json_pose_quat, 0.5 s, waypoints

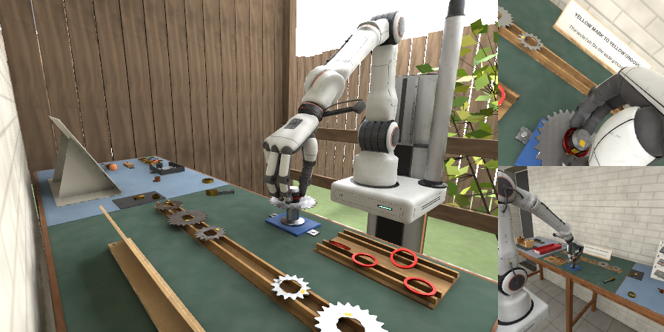R 572 57 87, 0 0 -100, 100 0 0, 39, tips 21 37 176, 34 97 178, 9 97 178, -15 60 83, -31 59 75. Base. Camera 1059 499 302, -60 -77 -22, -78 62 -2
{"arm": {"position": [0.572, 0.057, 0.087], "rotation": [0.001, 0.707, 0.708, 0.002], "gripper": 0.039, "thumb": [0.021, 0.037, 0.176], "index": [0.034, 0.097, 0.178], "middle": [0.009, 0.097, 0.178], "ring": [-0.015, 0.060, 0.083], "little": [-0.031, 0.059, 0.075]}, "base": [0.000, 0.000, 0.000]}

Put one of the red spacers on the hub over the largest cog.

{"arm": {"position": [0.572, 0.057, 0.086], "rotation": [0.001, 0.707, 0.707, 0.003], "gripper": 0.045, "thumb": [0.021, 0.033, 0.176], "index": [0.034, 0.100, 0.178], "middle": [0.009, 0.100, 0.178], "little": [-0.030, 0.058, 0.076]}}
